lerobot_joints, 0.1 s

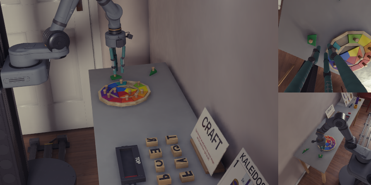R joints 9 -26 21 126 -10 38 114, 493 63 70, 0 0 -100, 96 -29 0, 30. Torso joints 669. Base. Camera 357 -1818 872, 11 89 -44, 99 -15 -4
{"j1.pos": 8.5, "j2.pos": -25.9, "j3.pos": 20.9, "j4.pos": 126.1, "j5.pos": -9.8, "j6.pos": 38.4, "j7.pos": 114.3, "grip.pos": 23, "t1.pos": 668.8, "forward.pos": 0.0, "left.pos": 0.0, "turn_left.pos": 0.0}

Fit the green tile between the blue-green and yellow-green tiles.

{"j1.pos": 2.9, "j2.pos": -26.3, "j3.pos": 21.5, "j4.pos": 125.9, "j5.pos": -9.6, "j6.pos": 38.0, "j7.pos": 122.9, "grip.pos": 23, "t1.pos": 668.9, "forward.pos": 0.0, "left.pos": -0.2, "turn_left.pos": 0.0}
